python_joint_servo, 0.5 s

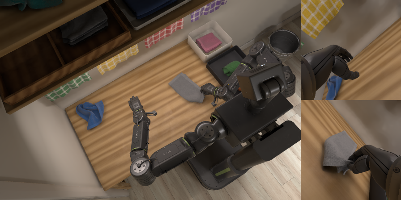R joints 59 31 -121 122 -8 -81 107, 353 -42 837, 17 4 -99, 96 23 17, 0, tips 12 38 102, 18 51 107, 3 50 106, -11 42 103, -23 43 92. L joints 92 93 -121 121 16 -21 73, 463 367 986, 31 -10 -94, -94 11 -32, 42, tips 12 -12 104, 18 -67 105, 3 -67 105, -10 -67 102, -23 -69 92. Torso joints 805. Base. Camera -59 452 2288, 36 -11 -93, -52 -85 -10
right.servo_j([1.031, 0.535, -2.106, 2.136, -0.137, -1.407, 1.865])
right.gripper.move(0.000)
right.move_thumb(0.012, 0.038, 0.102)
right.move_index(0.018, 0.051, 0.107)
right.move_middle(0.003, 0.050, 0.106)
right.move_ring(-0.011, 0.042, 0.103)
right.move_little(-0.023, 0.043, 0.092)
left.servo_j([1.601, 1.623, -2.107, 2.110, 0.278, -0.365, 1.266])
left.gripper.move(0.042)
left.move_thumb(0.012, -0.012, 0.104)
left.move_index(0.018, -0.067, 0.105)
left.move_middle(0.003, -0.067, 0.105)
left.move_ring(-0.010, -0.067, 0.102)
left.move_little(-0.023, -0.069, 0.092)
torso.move(0.805)
base.move(0.000, 0.000, 0.000)

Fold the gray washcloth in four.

right.servo_j([1.043, 0.533, -2.112, 2.144, -0.128, -1.412, 1.870])
right.move_thumb(0.017, 0.062, 0.088)
right.move_index(0.017, 0.028, 0.096)
right.move_middle(0.004, 0.038, 0.100)
right.move_ring(-0.011, 0.042, 0.102)
left.servo_j([0.492, 1.653, -1.006, 2.143, 0.642, -0.511, 0.992])
left.move_index(0.018, -0.067, 0.106)
left.move_ring(-0.010, -0.068, 0.102)
left.move_little(-0.023, -0.069, 0.091)
torso.move(0.802)
